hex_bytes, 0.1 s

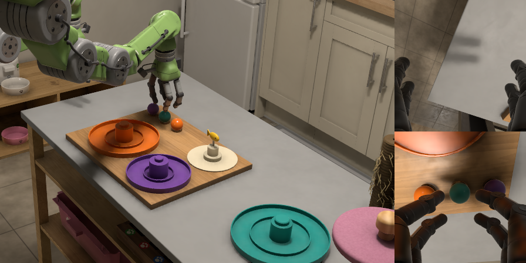R -52 894 1804, 3 100 7, -58 -4 81, 38, tips 18 -27 146, 18 27 146, -18 27 146, -18 -27 147. L -358 872 1951, 0 100 0, 87 0 -50, 126, tips 18 74 147, 18 -74 147, -18 -74 147, -18 74 147. Base. Camera 982, 2 48 88, 100 -5 0

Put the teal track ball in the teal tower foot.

80980187A800800800B1D800800800800800800800800800800800800800800800800800800000800800800800800800800800800800800800800800800
